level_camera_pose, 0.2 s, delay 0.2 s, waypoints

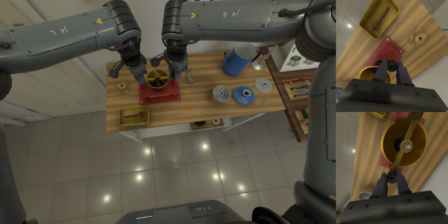R 30 520 353, 0 100 0, -62 0 79, 27. L -129 520 332, 0 100 0, -62 0 79, 27. Base. Camera 1490, 0 95 31, 100 0 0
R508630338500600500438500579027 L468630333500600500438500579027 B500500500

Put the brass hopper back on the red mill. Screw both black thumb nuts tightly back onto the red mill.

R508630338500600500480500598000 L468630333500600500480500598000
